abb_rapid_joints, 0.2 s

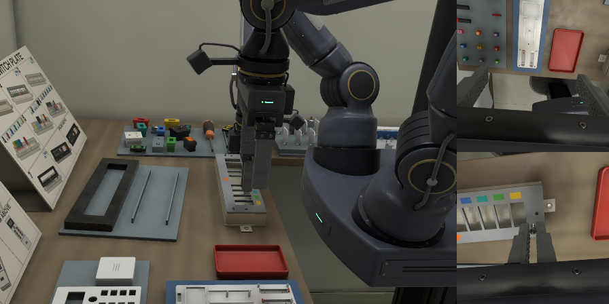R joints -7 45 40 118 -54 56 86, 322 1 94, 0 -1 -100, 1 100 -1, 8. L joints -23 2 -17 109 -21 72 13, 362 250 255, 0 0 -100, 0 -100 0, 110. Torso joints 505. Base. Camera 481 869 529, -12 -91 -38, -99 10 7
T_ROB_R: MoveAbsJ [-7.2,44.7,40.1,118.0,-53.8,56.3,85.5], vmax, fine, tool0;
T_ROB_R: g_MoveTo 7.9;
T_ROB_L: MoveAbsJ [-22.5,1.9,-16.9,109.3,-20.5,72.1,12.6], vmax, fine, tool0;
T_ROB_L: g_MoveTo 110.0;
Set_torso [505.3];
Set_base [0.0,0.0,0.0];

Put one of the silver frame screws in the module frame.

T_ROB_R: MoveAbsJ [-8.5,48.1,39.0,118.2,-57.4,54.8,89.0], vmax, fine, tool0;
T_ROB_R: g_MoveTo 0.1;
T_ROB_L: MoveAbsJ [-22.5,1.9,-16.9,109.4,-20.5,71.9,12.6], vmax, fine, tool0;
